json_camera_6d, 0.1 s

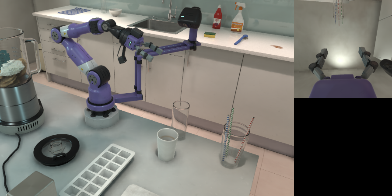R 36 -145 891, 83 55 -12, 38 -39 84, 82. Camera 649, 2 -87 -49
{"arm": {"position": [0.036, -0.145, 0.891], "rotation": [-0.410, 0.738, 0.536, 0.384, -0.394, 0.835], "gripper": 0.082}}

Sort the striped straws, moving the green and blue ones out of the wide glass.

{"arm": {"position": [0.063, -0.139, 0.879], "rotation": [-0.442, 0.722, 0.533, 0.373, -0.392, 0.841], "gripper": 0.042}}
